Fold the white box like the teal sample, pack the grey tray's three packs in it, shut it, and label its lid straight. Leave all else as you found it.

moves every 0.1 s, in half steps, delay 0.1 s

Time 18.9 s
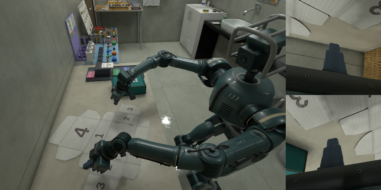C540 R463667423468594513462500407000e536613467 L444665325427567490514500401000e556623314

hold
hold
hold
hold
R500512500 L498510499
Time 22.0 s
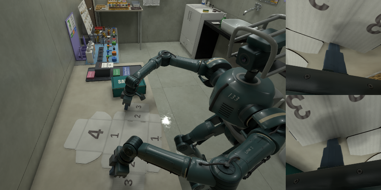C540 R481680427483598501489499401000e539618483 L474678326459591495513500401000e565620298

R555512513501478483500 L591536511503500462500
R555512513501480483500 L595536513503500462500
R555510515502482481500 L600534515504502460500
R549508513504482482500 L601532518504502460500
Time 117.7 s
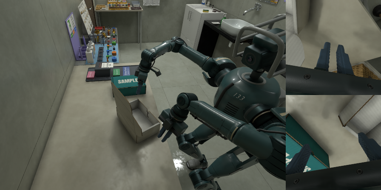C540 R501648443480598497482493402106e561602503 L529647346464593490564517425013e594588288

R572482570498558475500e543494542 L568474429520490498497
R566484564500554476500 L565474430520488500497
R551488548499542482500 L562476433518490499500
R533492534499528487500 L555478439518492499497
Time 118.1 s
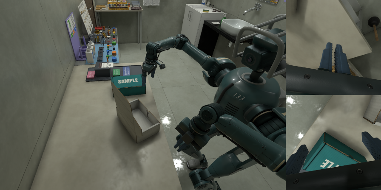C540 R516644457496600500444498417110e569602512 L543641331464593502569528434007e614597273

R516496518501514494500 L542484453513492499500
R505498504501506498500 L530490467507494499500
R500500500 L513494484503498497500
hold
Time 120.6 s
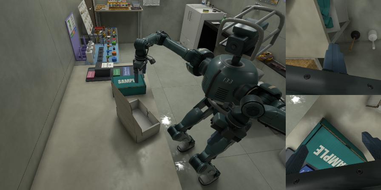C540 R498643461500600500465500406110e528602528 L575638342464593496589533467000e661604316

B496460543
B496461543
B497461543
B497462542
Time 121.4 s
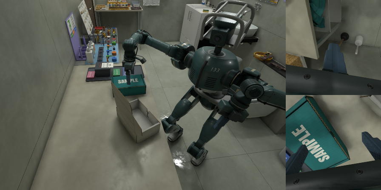C540 R482643456500600500490500401110e496602529 L586638360466593487594533490000e677604356

B497470533
B497472531
B497474528
B497477525
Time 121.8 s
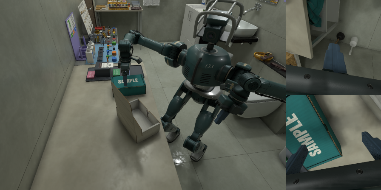C540 R477643454500600500499500400110e483602527 L590638368467593484594533499000e680604372

B498480522
B498483519
B498486515
B499489512
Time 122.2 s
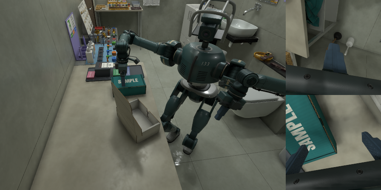C540 R474643452500600500505500400110e476602526 L591638373468593482594533505000e682604382

B499492509
hold
hold
hold
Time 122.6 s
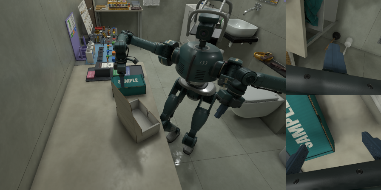C540 R473643452500600500506500400110e474602525 L592638374469593482594533506000e682604385

hold
hold
R488502512
R474504526
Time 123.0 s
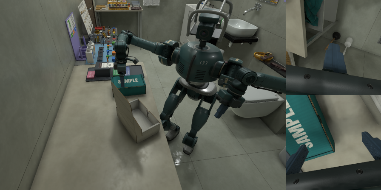C540 R473643452500600500506500400110e474603526 L592638374469593482594533506000e682604385

R453508543
R438510558
R427512568
R423514571
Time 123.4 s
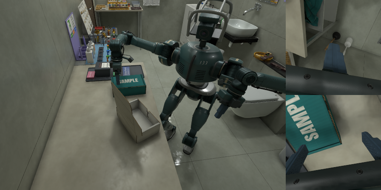C540 R462645462500600500506500400110e475608536 L592638374469593482594533506000e682604385

R422514573
R422512573
R422512573499500502500e509516534
R422514573e511508531
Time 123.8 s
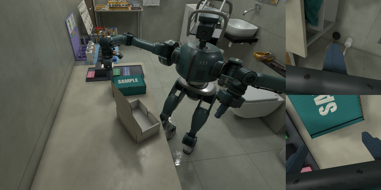C540 R445648478500600500506500400110e476613544 L592638374469593482594533506000e682604385

R421512572
R421512572
R422514575
R422514573
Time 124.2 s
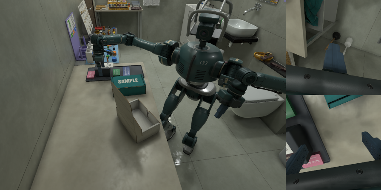C540 R429651494500600500506500400110e478614548 L592638374469593482594533506000e682604385

R421512572
R421512571
R425512568
R429512563
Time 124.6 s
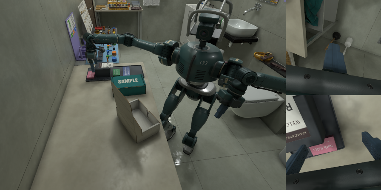C540 R412653510501600500506500400110e476614544 L592638374469593482594533506000e682604385

R444508548
R463504530501498503500
R481502514
hold
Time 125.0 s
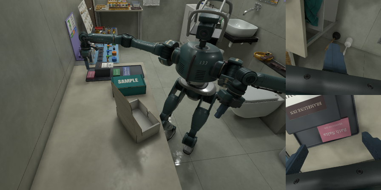C540 R402655519501600500507500400110e474613536 L592638374469593482594533506000e682604385

hold
hold
R502514494500498500497
R504532491500496500500
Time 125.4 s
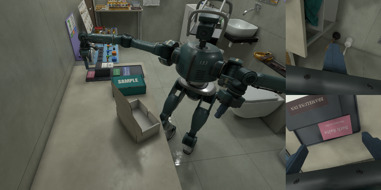C540 R402656519500600500508500400107e474613537 L592638374469593482594533506000e682604385

R505550489500496500497
R502564490
R502570496500498500500
R500566500498498499497
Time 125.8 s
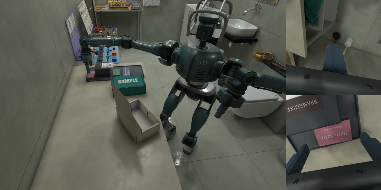C540 R403667517500600501510501401104e474618539 L592638374469593482594533506000e682604385

R500554500
R501540498500500500497
R500522500
R500506500499502502497
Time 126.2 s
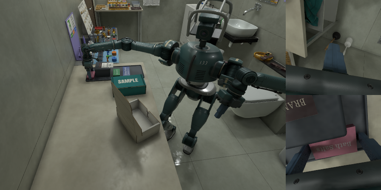C540 R403678517500600500511500401098e474621540 L592638374469593482594533506000e682604385

R500500500
R500500500500500500497
R500500500
R500500500500500500497
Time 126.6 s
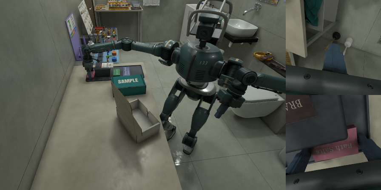C540 R403678517500600500510500401092e474621540 L592638374469593482594533506000e682604385

hold
R500500500500500500497
hold
R500500500500500500497
hold
R500500500500500500497
R500498500
R500484500
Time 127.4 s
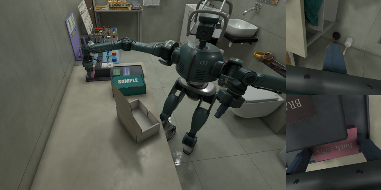C540 R403678517500600500510500401089e474621540 L592638374469593482594533506000e682604385

R500466500e501482498
R501438498
R501414498
R504412495
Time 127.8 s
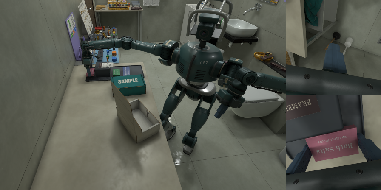C540 R403666517500600500510500401089e474616540 L592638374469593482594533506000e682604385

R510426491500498500500
R529454473500496500500
R549478453501494498500
R566494437501492498500
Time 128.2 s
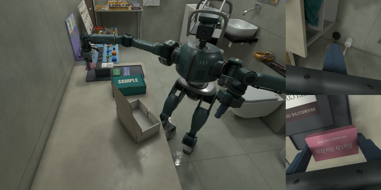C540 R408655511500600500513500401089e476614542 L592638374469593482594533506000e682604385

R577498429500490500500
R581500424500490500500
R581500424499490497500
R579500423499490497500
